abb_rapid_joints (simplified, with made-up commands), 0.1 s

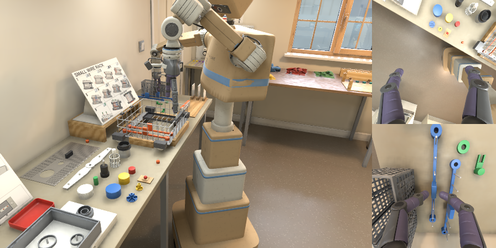R joints 69 65 -109 36 -58 24 9, 281 -685 64, 0 0 -100, 50 87 0, 20, tips 0 -19 146, 0 18 147. L joints 129 -12 104 94 84 38 -79, 370 421 397, 0 0 -100, 0 -100 0, 126, tips 0 75 146, 0 -74 147. Torso joints 646. Base. Camera 522 1272 725, -21 -88 -43, -97 22 3
T_ROB_R: MoveAbsJ [69.3,65.2,-108.9,35.6,-58.5,24.3,8.9], v10, fine, tool0;
T_ROB_R: g_MoveTo 20.3;
T_ROB_R: Set_thumb [0.0,-18.7,146.2];
T_ROB_R: Set_index [0.0,18.2,146.8];
T_ROB_L: MoveAbsJ [129.5,-12.2,103.5,93.6,83.6,37.9,-78.8], v10, fine, tool0;
T_ROB_L: g_MoveTo 126.1;
T_ROB_L: Set_thumb [0.0,74.5,146.0];
T_ROB_L: Set_index [0.0,-74.1,146.5];
Set_torso [646.3];
Set_base [0.0,0.0,0.0];

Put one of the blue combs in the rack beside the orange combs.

T_ROB_R: MoveAbsJ [66.1,63.2,-109.0,32.8,-55.7,26.0,9.8], v150, fine, tool0;
T_ROB_R: g_MoveTo 20.6;
T_ROB_R: Set_thumb [0.0,-18.9,146.3];
T_ROB_R: Set_index [0.0,18.3,146.7];
Set_base [0.0,-0.2,0.0];
